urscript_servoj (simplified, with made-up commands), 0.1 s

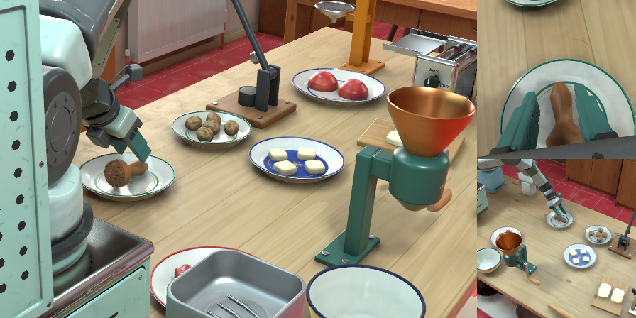R joints 71 65 25 95 66 -41 129, 303 -569 64, 0 -62 -79, -100 0 0, 42. Camera -564 440 692, 48 -76 -43, -83 -56 6
servoj([1.2404, 1.1377, 0.4441, 1.6577, 1.1455, -0.7084, 2.2597])
rq_move(140)

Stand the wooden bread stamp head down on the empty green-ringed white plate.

servoj([1.2418, 1.1957, 0.4264, 1.5987, 1.1126, -0.6862, 2.2583])
rq_move(148)
